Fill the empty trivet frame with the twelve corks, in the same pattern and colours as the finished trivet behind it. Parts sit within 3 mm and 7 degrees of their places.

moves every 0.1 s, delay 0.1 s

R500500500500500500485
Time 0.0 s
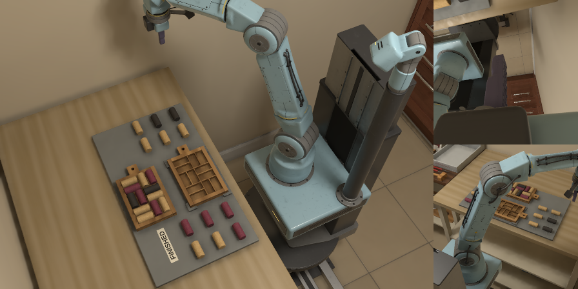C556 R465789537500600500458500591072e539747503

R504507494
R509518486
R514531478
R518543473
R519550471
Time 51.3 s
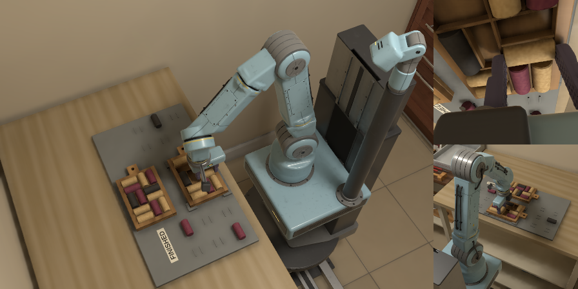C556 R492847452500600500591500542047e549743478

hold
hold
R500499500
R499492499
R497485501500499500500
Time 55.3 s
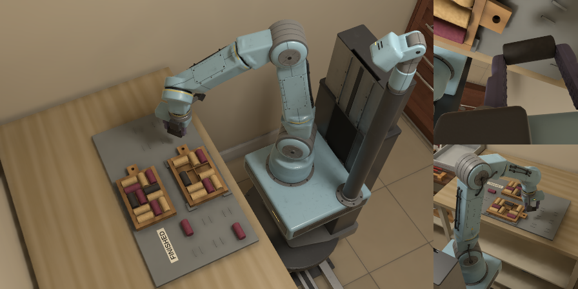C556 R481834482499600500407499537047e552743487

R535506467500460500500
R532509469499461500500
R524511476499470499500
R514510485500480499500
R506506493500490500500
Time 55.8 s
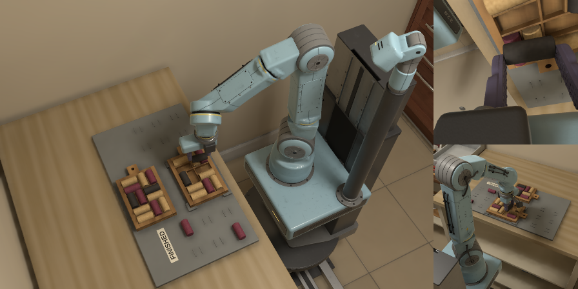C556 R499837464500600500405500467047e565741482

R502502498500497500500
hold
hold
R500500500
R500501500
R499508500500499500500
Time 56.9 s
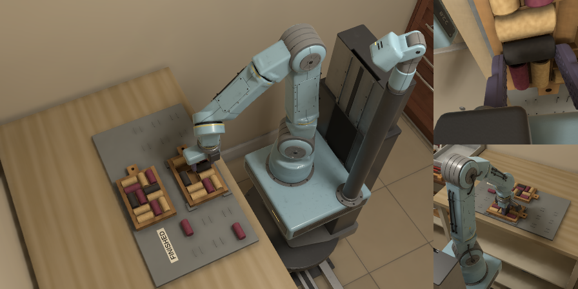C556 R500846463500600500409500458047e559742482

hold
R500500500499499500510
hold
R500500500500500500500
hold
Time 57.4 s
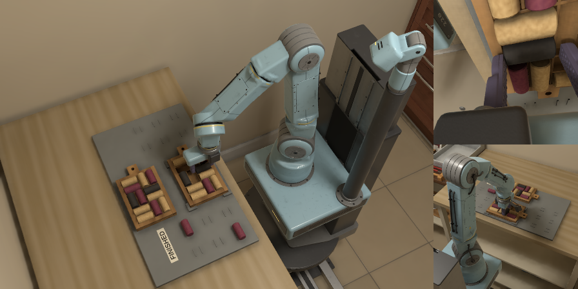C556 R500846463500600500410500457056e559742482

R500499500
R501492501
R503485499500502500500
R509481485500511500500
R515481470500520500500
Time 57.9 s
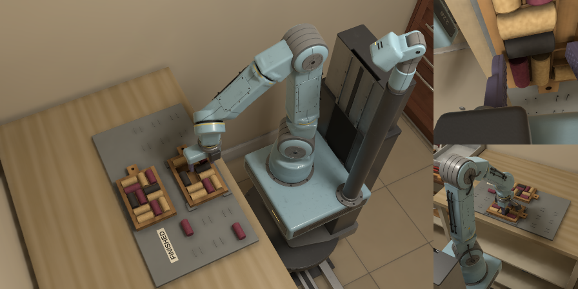C556 R501843463500600500409500459057e562741482

R519484461500526500500
R519489459500530500500e510500492
R518494459500530500500
R517497460500530500500
R516498461500528500500
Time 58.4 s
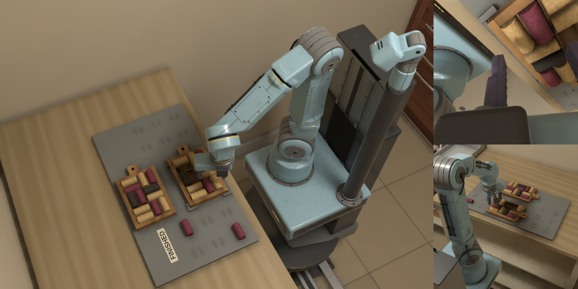C556 R510835442500600500400500506057e569741479

R515499462500528500500
R514501463500527500500
R513502464499527500500
R512503465499526500500
R512505465500527500500
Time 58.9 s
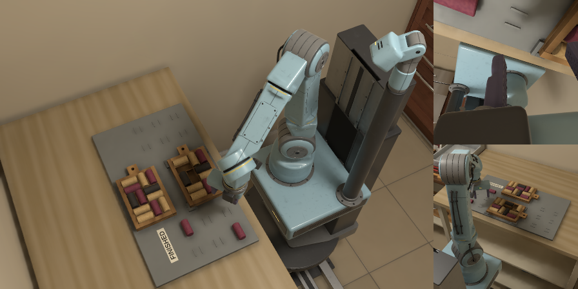C556 R519835420500600500419500559057e557742477

R511507466500527500500
R511508468499525500500
R509509474499521500500
R506509481500516500500
R502505491500509500500
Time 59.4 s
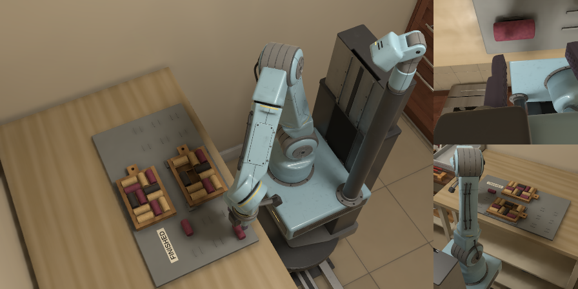C556 R524839405500600500450500587057e545745471

R500502498
hold
hold
R499511499
R499522498500501500500
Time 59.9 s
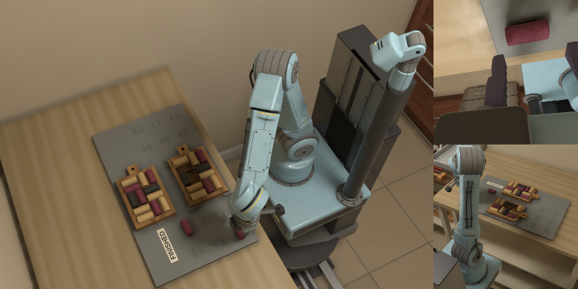C556 R524841402500600500457500590057e543746468

R499520498
R500510499500501500460
R500504500500500500460
R500502500500500500460
R500500501500500501460
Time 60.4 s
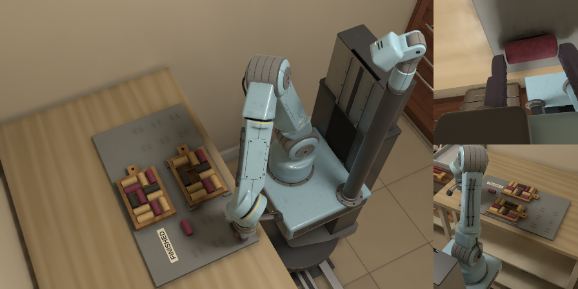C556 R524848401500600500458500591047e538748465

R500498500500500500490
R500488500500500500490
R498477502500500500490
R490472515
R478474529
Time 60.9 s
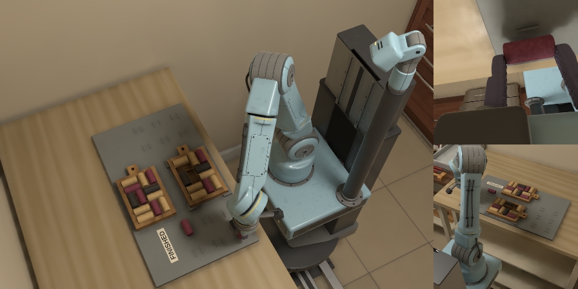C556 R524843402500600500458500591047e541747467

R469480541
R464488547
R461494552
R461499552
R461504551501501500500
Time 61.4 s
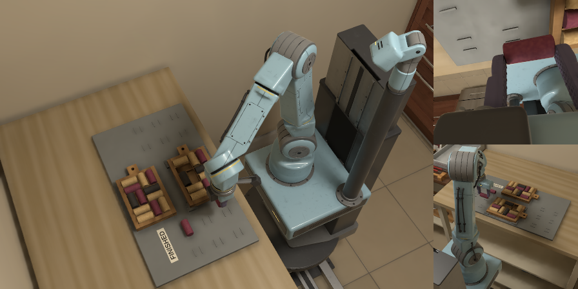C556 R505833427500600500458500591047e555742479

R462508550
R471511539
R481512525
R491508511
hold
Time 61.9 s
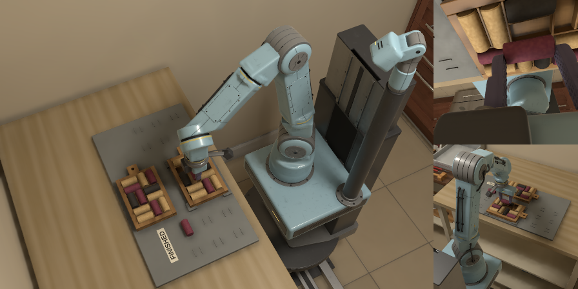C556 R490838447500600500459500591047e550743482

hold
R500500500
hold
R500505500
R501513500499499500500
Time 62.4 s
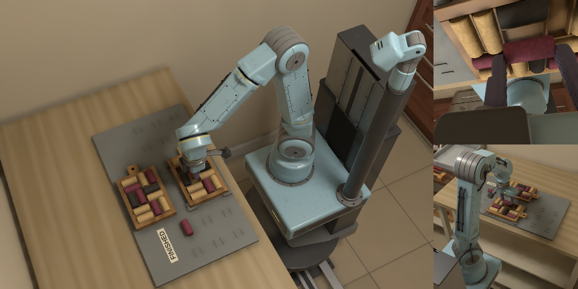C556 R490839448500600500459500591047e549743482

R501516500
R501515500
R501510500
hold
R500501500
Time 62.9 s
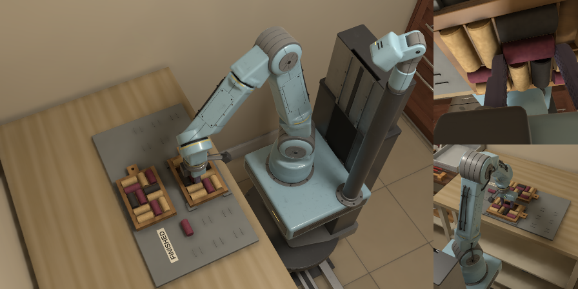C556 R490845448500600500458500591047e545744483

hold
hold
hold
R500501500500500500510
hold
hold
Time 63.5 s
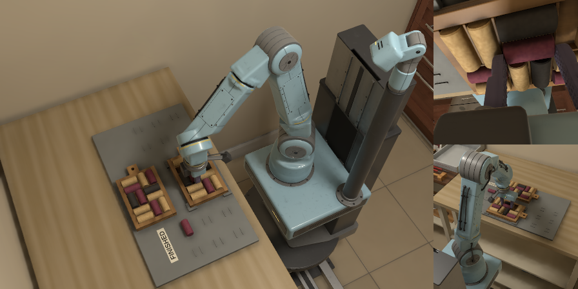C556 R490845448500600500458500591047e545744483

hold
R500497499
R500490498
R500482488
R499479472
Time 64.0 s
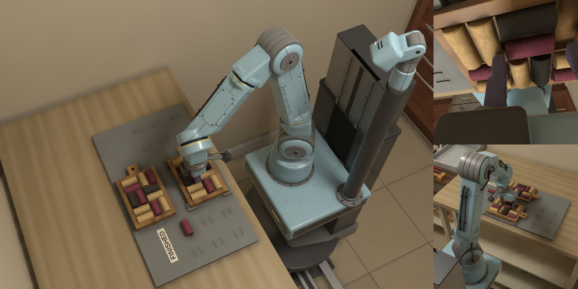C556 R490843447500600500458500591057e546744482

R496482456e484504494
R495489445e470509490
R495497439
R496504437
R496509446
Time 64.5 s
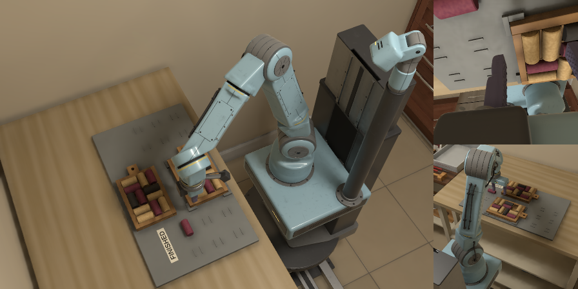C556 R488836423500600500458500591057e536747477

R497512462
R498510478
R499505492
hold
R500500500
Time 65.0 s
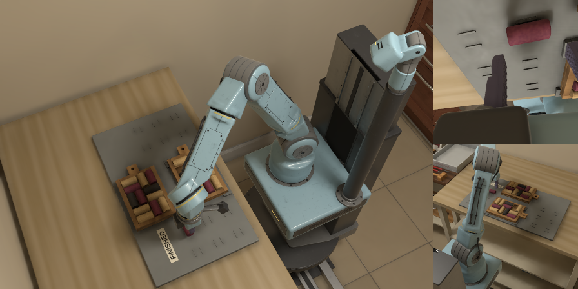C556 R487840405500600500458500591057e525753467

hold
R500506500
R499518500
R498522500
R499516500
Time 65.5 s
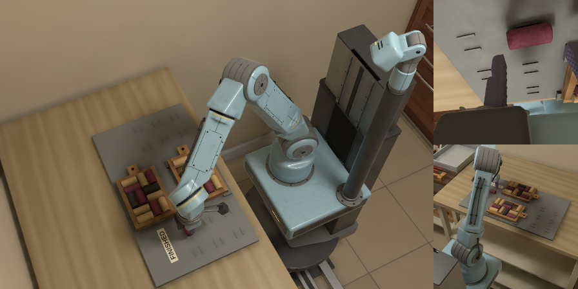C556 R487844405500600500458500591057e523754467

R500507500500500500460
R500502500500500500460
R500500500500500500460
R500500500500500500460
R500500500500500500490
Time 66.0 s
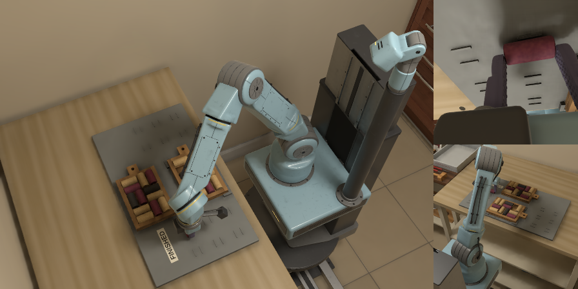C556 R487848405500600500458500591047e521755466

R500500500500500500490
R500493500500500500490
R500481500
R501474507500495500500
R501476520500485500500
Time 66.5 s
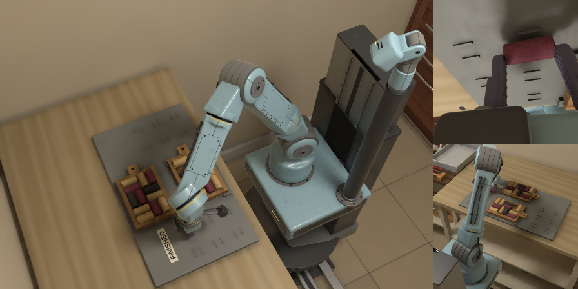C556 R487843405500600500457500590047e525753468

R502482532500475500500
R502486540500468500500e520488528
R502490543501466500500e521489527
R501494545501465500500
R501496544500466500500
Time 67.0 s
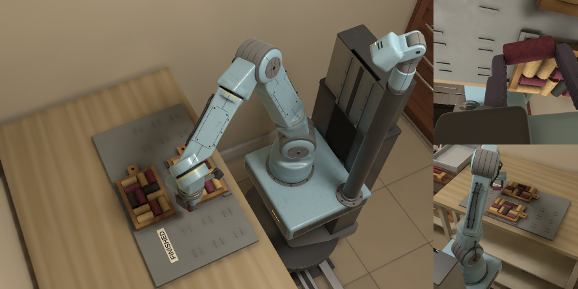C556 R487835422500600500421500562047e534748479

R500499544501467499500
R499501544501467499500
R498503543500467500500
R497505544500466500500
R497507542500467500500
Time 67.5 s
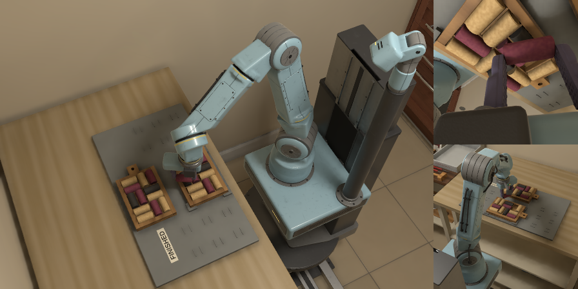C556 R487835446500600500400500503047e546744487

R496508536501472500500
R497508525501480500500
R498506513500488500500
hold
hold
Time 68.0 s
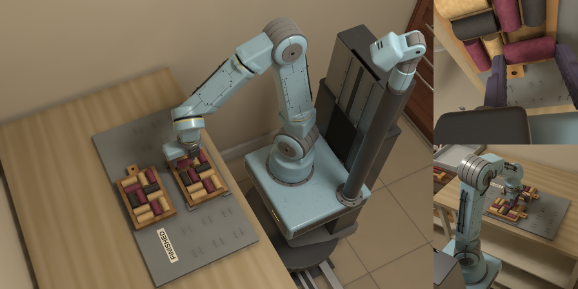C556 R486838463500600500409500460047e549743490

hold
R499509500500499500500
R498517500e483505512
R498518500500499499500
R500513500
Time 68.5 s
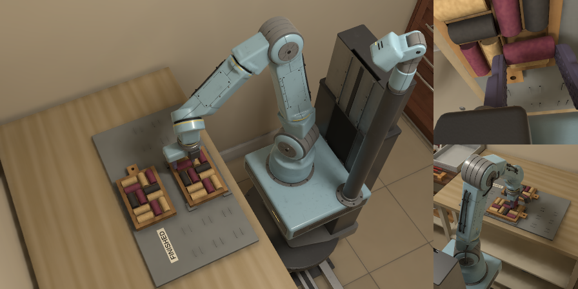C556 R485842463500600500409500458047e546744492

R501507500
hold
hold
hold
R500500500500500501510
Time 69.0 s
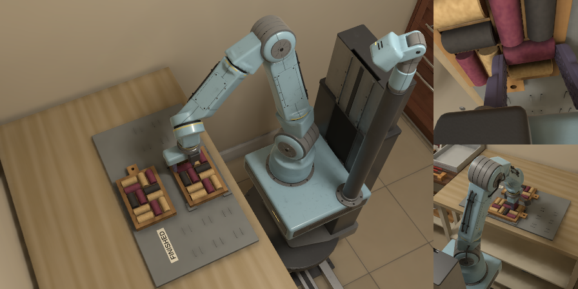C556 R485846463500600500409500458047e542745494

hold
R500501500500500500500
hold
R500499500
R501493500
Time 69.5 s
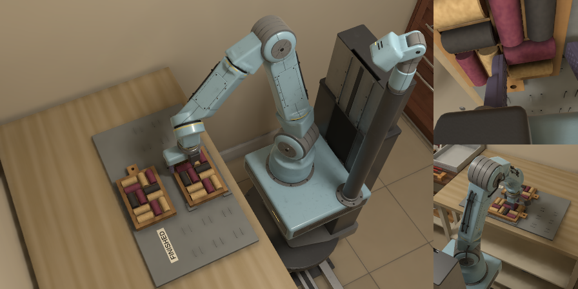C556 R485846463500600500409500458057e542745494

R503484502500500500515
R509474510
R516468518
R524469523
R528475526
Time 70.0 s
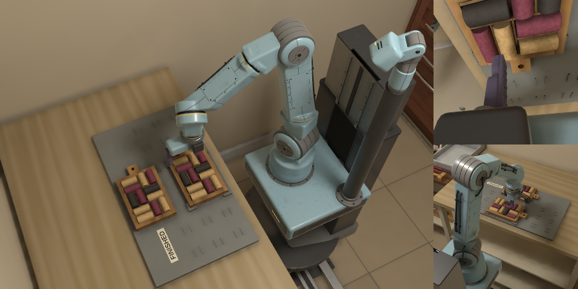C556 R489835467500600500409500458072e557742486

R527480525e540503466
R521486521
R514493515
R507498507
hold
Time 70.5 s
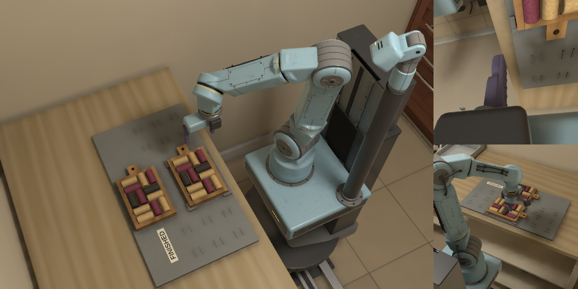C556 R502825478499600500409499458072e577743469

hold
hold
hold
hold
hold
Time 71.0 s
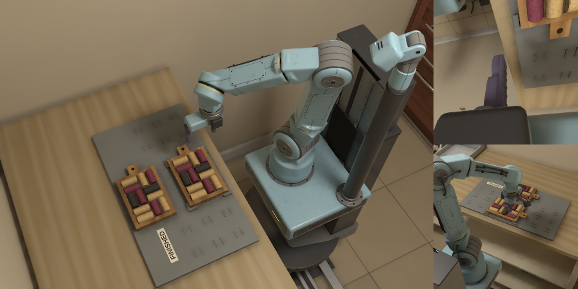C556 R502825479500600500409500458072e577743469

hold
hold
hold
hold
hold
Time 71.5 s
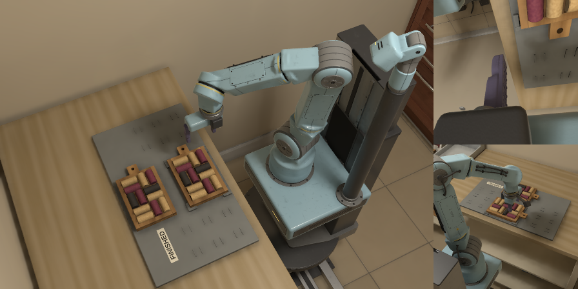C556 R502825479500600500409500458072e577743469

done
